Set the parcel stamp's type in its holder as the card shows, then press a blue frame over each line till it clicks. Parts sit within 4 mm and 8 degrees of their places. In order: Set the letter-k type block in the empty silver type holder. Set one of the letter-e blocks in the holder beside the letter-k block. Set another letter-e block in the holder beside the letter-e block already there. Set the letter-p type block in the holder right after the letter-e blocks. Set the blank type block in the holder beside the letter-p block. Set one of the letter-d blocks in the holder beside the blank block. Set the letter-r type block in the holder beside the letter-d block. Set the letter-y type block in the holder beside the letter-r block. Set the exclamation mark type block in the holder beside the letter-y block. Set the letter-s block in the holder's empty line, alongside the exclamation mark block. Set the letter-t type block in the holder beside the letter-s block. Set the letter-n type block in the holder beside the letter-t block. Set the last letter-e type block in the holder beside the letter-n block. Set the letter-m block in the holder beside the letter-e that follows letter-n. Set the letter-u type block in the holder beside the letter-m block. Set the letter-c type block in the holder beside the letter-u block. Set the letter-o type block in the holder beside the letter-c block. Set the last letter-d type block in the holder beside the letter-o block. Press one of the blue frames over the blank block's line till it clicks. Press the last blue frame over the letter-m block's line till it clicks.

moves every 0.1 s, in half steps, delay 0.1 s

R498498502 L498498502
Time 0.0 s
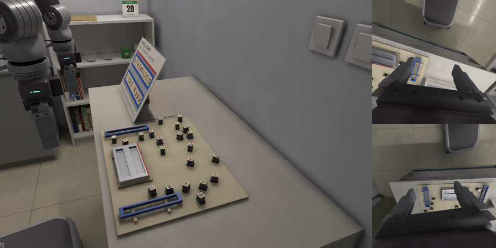C531 R430577367501600500453500588094e396459378 L404591462501600500452500588094e368473466

B500499502
B499497509
B498494517
B497490526
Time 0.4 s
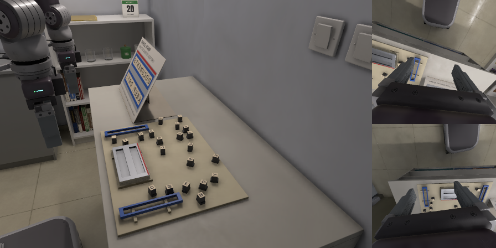C531 R431577368500600500451500587094e397460378 L403591463501600500450500587094e368473466

R496498497 B496487534
B495484542
B495481549
B494478556
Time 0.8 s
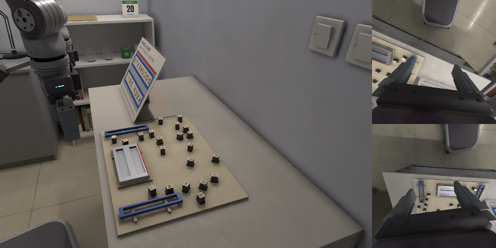C531 R438577374500600500441500581094e403460380 L400591465501600500441500580094e365473465

B493477561
B493475567
B493473572
B493471576
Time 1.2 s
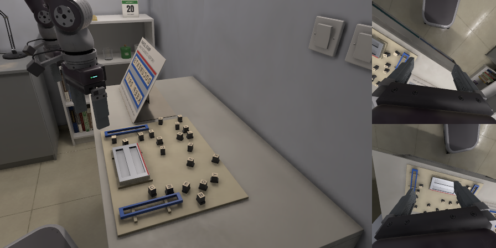C531 R448577387500600500427500568094e412460385 L393591469501600500426500567094e359473461

B492470577
B492469580
B492469582
B492469580
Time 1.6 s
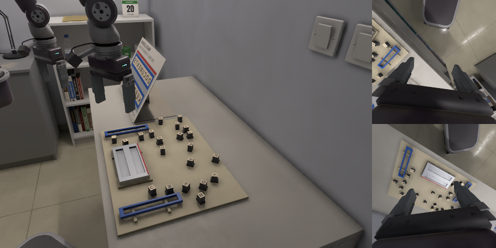C531 R458577405500600500412500548094e423460394 L384591471501600500412500547094e353473456

B492470579
B493470578
B493471575
B493473571
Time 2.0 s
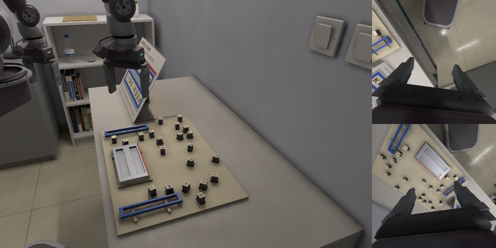C531 R462577424500600500403500526094e431459406 L375591471501600500403501525094e349473449

B493475566
B494477561
B494479555
B495482549
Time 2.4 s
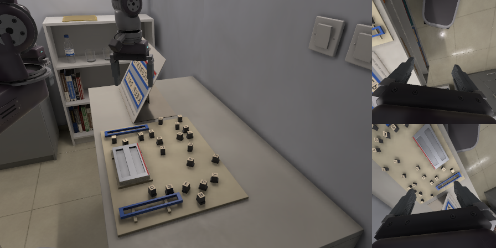C531 R463577441500600500400500506094e436459417 L368591469500600501400500505094e346473442

B496485541
B496487532
B497490525
B498494517
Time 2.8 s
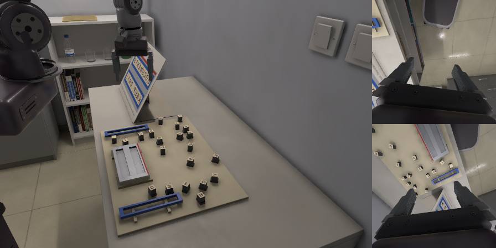C531 R461577451500600500400500494094e437459425 L364591468500600501400500493094e346473437

B499497508
hold
hold
hold
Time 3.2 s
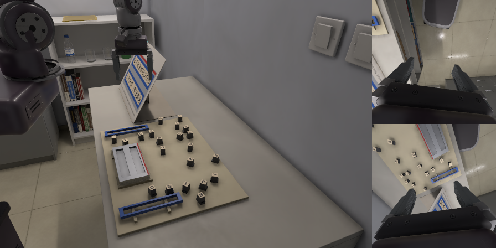C531 R461577453500600500400500492094e438459426 L363591467500600501400500491094e345473436

hold
R500500488500510500500
R502504474500522500500
R505510454500540500500
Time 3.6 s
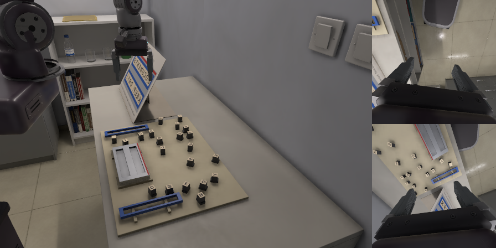C531 R461577451500600500400500497094e438459426 L363591467500600501400500491094e346473436

R508516434500560500500
R511520413500578500500
R512524401498590500500
R509522408498584500500
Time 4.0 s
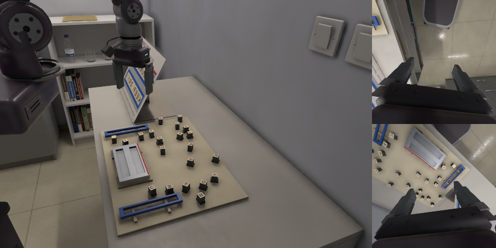C531 R464582435499600501411499546094e442460421 L363591467500600501400500491094e346473436

R507518424498570498500
R506512446498550498500
R503506468498530500500
R500502484498514500500
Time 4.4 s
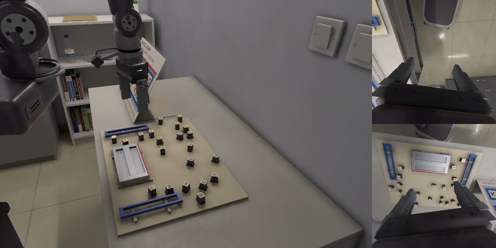C531 R466586421500600501442499581094e448461414 L363591467500600501400500491094e346473436

hold
hold
hold
hold
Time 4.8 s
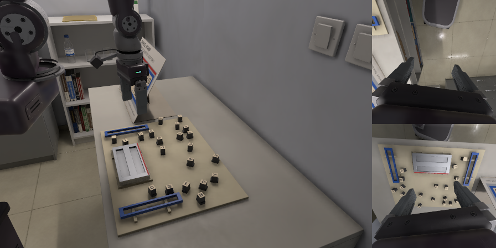C531 R466586420500600500445500583094e448462413 L363591467500600501400500491094e346473436

hold
R496496497
hold
hold
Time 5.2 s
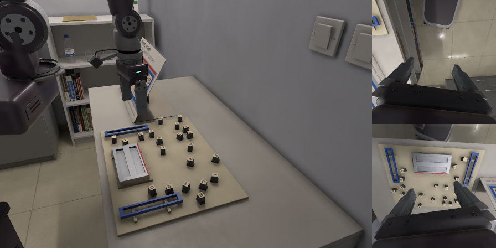C531 R465586420500600500445500583094e448462413 L363591467500600501400500491094e346473436

hold
R508502503500500500460
R521508509500500500460
R540516518500500500460
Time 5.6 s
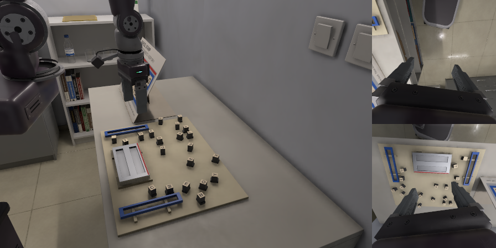C531 R467586420500600500445500583068e449462413 L363591467500600501400500491094e346473436

R559524525500500500474
R580532534
R591536540
R584534536
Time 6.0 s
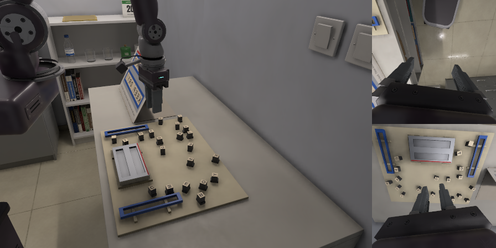C531 R485594428499600499445500583028e461472418 L363591467500600501400500491094e346473436

R569526528
R546518519
R527510512
R512502504
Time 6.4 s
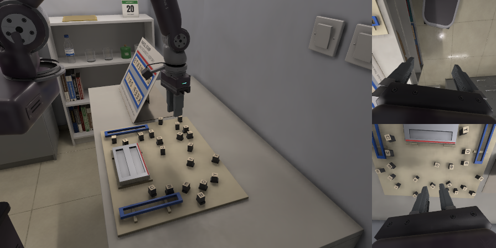C531 R496599433499600500445500583028e468479421 L363591467500600501400500491094e345473436

hold
hold
hold
R509506493500494498500
R526514486500486500500
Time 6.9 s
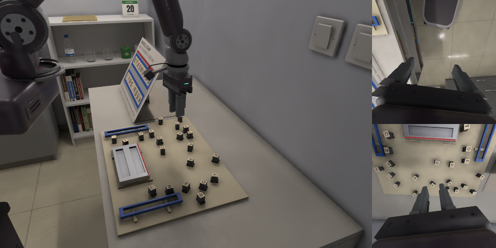C531 R497599433500600500445500583028e468479421 L363591467500600501400500491094e345473436

R552528473500474500500
R576542463500462498500
R593554455500452498500
R602564450500448498500
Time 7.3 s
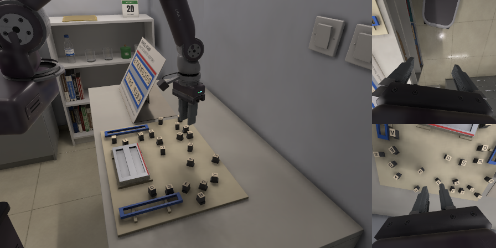C531 R510607427500600500426500568028e479492416 L363591467500600501400500491094e346473436

R587568456500456498500
R561566469500468498500
R535556483500482498500
R513546492501492496500
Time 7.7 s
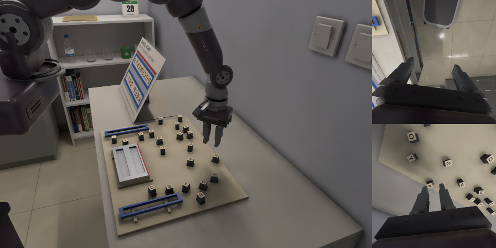C531 R527620420499600500411499545028e486506412 L363591467500600501400500491094e345473436

R503532496
R500518498
R500506500
hold
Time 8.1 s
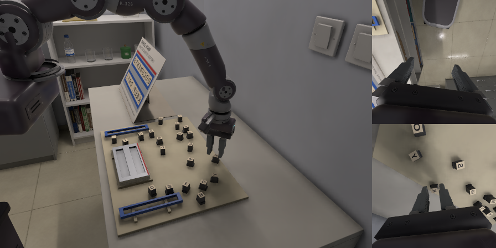C531 R529628418500600500409500541028e488514411 L363591467500600501400500491094e345473436

R498498498500500500500
R498498498
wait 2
R498502500
R498510502500502500500
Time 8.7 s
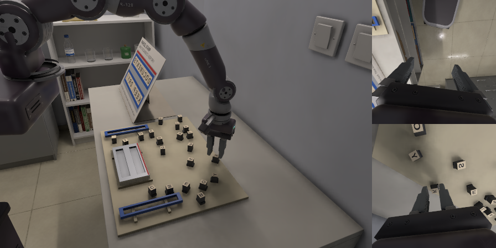C531 R529628418500600500409500541028e488515411 L363591467500600501400500491094e345473436

R498518502
R500522502
R500520502
R498512500500500500485
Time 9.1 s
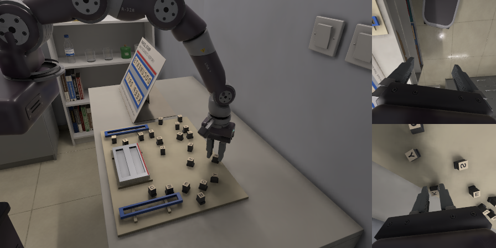C531 R529632419500600500409500542028e489519412 L363591467500600501400500491094e345473436

hold
hold
hold
hold
R498488500
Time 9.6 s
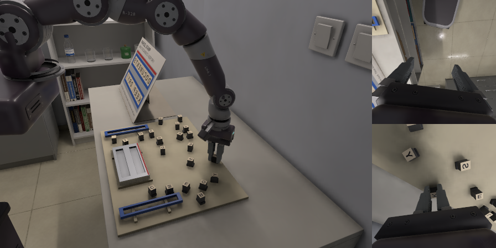C531 R529634419500600500409500542017e489520412 L363591467500600501400500491094e345473436

R498474500
R496458497500504500500
R494446497500510500500
R486452496500524500500
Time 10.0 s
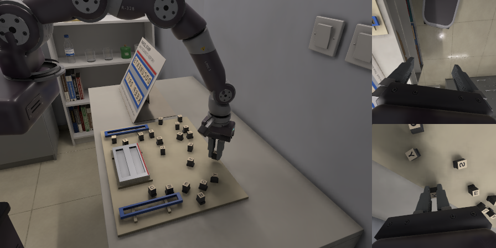C531 R529628419500600500410500544017e488512412 L363591467500600501400500491094e345473436

R477468493500542500500
R465484489500564500500
R457492488500584502500
R453498487500594502500
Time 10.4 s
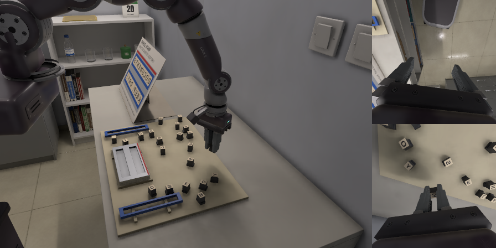C531 R524622418501600500428501570017e486506411 L363591467500600501400500491094e345473436

R451498487500598500500
R449498487500600500500
R447498486500600500500
R447498486500602500500
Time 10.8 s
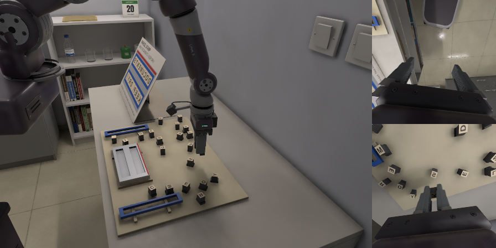C531 R514622415501600500494500600017e484502410 L363591467500600501400500491094e345473436

R449496487500602500500
R450498485500596500500
R446498484500588500500
R434498482500570502500
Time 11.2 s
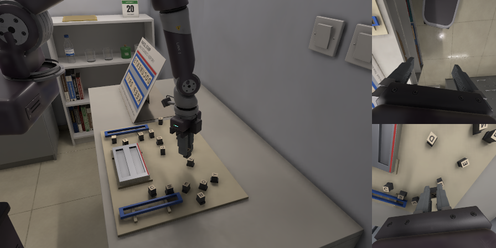C531 R503622412501600500565500576017e481498409 L363591467500600501400500491094e345473436

R420498478500552502500
R405498474500532500500e494488489 Le502500498
R391498472500516500500
R387498469500510500500
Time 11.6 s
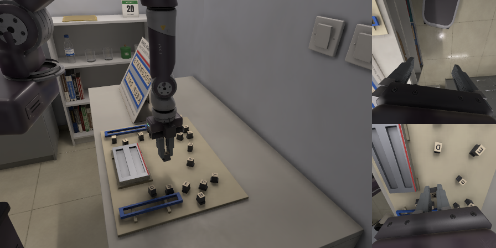C531 R483622407501600500591499542017e478495406 L363590467500600501400500491094e345473436

R389498470500508500500
R408500477500508502500
R432506482500508502500
R461514490
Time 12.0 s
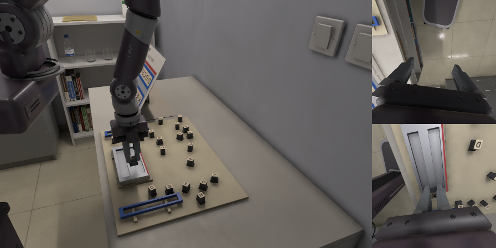C531 R463622402501600500593499537017e477497403 L363591467500600501400500491094e346473436

R482520495
R492520499
R498514500
hold
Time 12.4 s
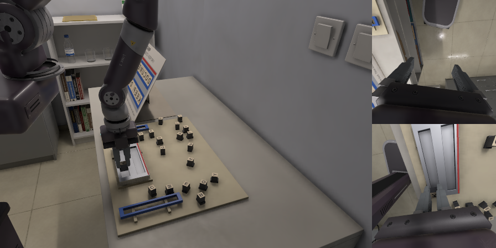C531 R458626401500600500594500535017e478503402 L363591467500600501400500491094e346473436

hold
hold
R498500498
R503502494
R503504494
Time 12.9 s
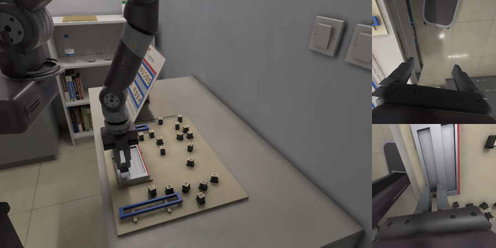C531 R458627400500600500594500535017e478504401 L363591467500600501400500491094e346473436

R501506496
R498508498
R498508500
R498508500
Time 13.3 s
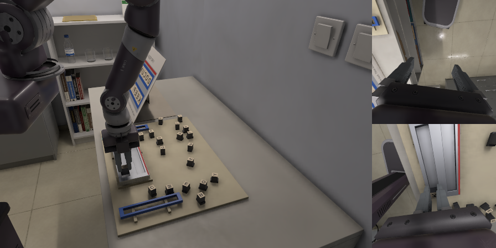C531 R458629400500600500594500535017e479506401 L363591467500600501400500491094e345473436

R498508500
R498508500
R498508500
R498506500
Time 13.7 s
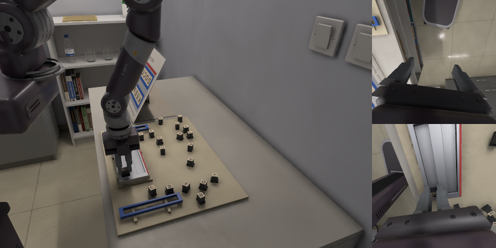C531 R458631400500600500594500535017e479508401 L363591467500600501400500491094e345473436

R498498500
hold
hold
hold
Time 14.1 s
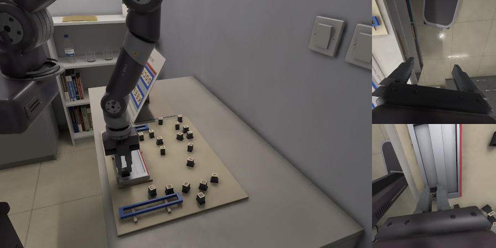C531 R458631400500600500594500535017e479508401 L363591467500600501400500491094e346473436

hold
hold
R501498494
R501498490
R501498492
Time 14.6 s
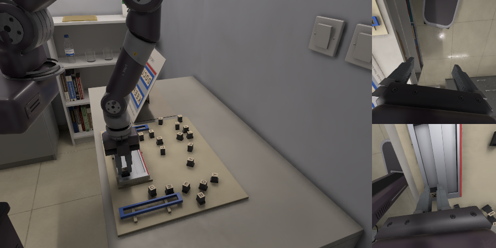C531 R458631399500600500594500535017e479508400 L363591467500600501400500491094e345473436

hold
hold
hold
R498498500500500500511
hold
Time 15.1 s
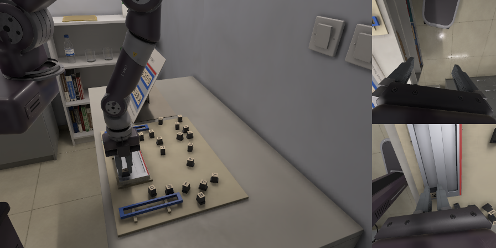C531 R459631399500600500594500535017e480508399 L363591467500600501400500491094e346473436

hold
hold
R498496500
R498488500
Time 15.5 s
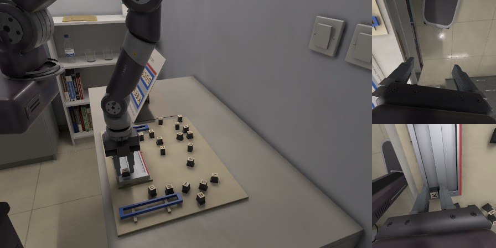C531 R459631399500600500594500535028e480508399 L363591467500600501400500491094e346473436

R500478500
R502472498500496500500
R511474496500486500500
R524484491500470498500
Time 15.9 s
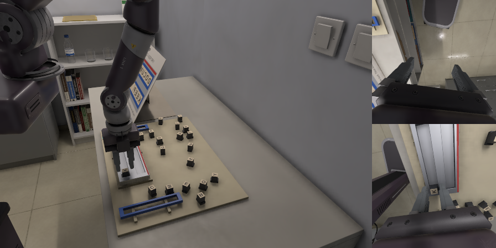C531 R460626398500600500592500539028e478501399 L363591467500600501400500491094e346473436

R538494487500452500500
R555498484500434500500
R569498482500430500500
R580498479500436500500
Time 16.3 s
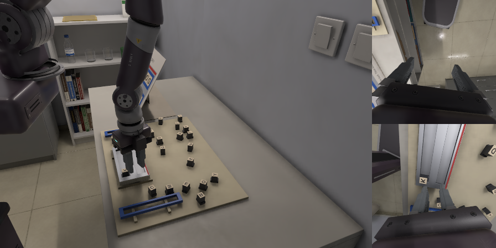C531 R470625396500600500570500571028e478499396 L363591467500600501400500491094e346473436

R588498477500454500500
R601498472500476500500
R601500472500492500500
R595500475500500498500
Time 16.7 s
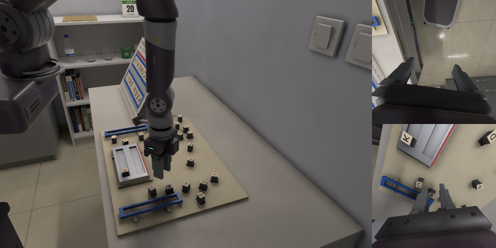C531 R490625390499600500547500588028e481498391 L363591467500600501400500491094e345473436

R578504479500504498500
R551510485
R527512492
R508510497
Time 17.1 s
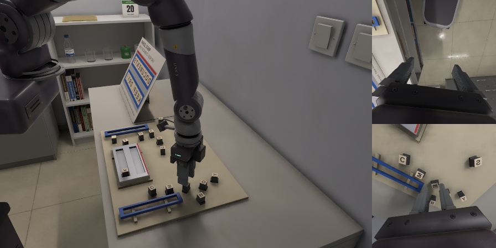C531 R505627386499600500548500588028e484503389 L363590467500600501400500491094e345473436

R500506498
hold
hold
hold
R500504502
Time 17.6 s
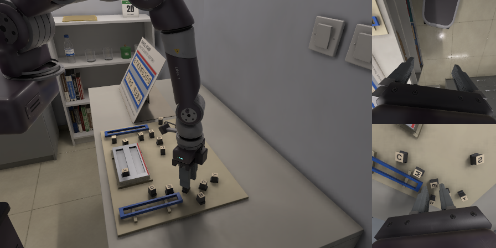C531 R506628386500600500548500588028e484505388 L363591467500600501400500491094e345473436

R500510502
R500516500
R500522500
R500520500
